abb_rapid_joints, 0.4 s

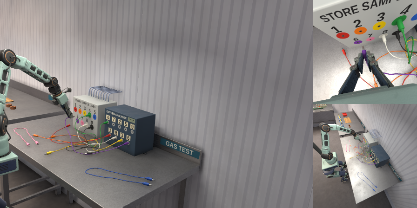R joints -55 27 -36 102 7 28 19, 599 215 134, 50 0 -87, 2 -100 1, 12. Torso joints 297. Base. Camera -485 -1447 741, 75 62 -24, 65 -76 8
MoveAbsJ [-54.8,27.3,-36.3,101.8,7.1,27.9,19.1], vmax, fine, tool0;
g_MoveTo 12.1;
Set_torso [297.2];
Set_base [0.0,0.0,0.0];

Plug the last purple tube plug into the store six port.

MoveAbsJ [-52.2,34.7,-32.9,98.1,10.2,24.5,20.3], vmax, fine, tool0;
g_MoveTo 0.2;
Set_base [0.1,0.0,0.0];
